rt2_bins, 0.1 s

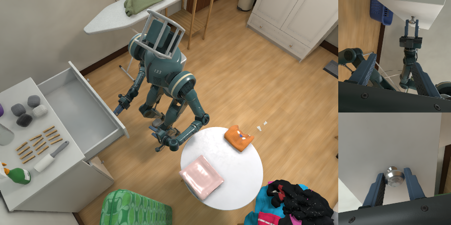R 427 -76 831, 96 24 -15, -15 0 -99, 35. L 317 225 870, 14 -93 -35, -3 -36 93, 65. Base. Camera 590 684 2134, -32 -34 -88, -76 65 2

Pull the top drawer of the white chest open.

0 128 128 128 128 128 128 254 128 128 128 128 128 128 104 128 128 128
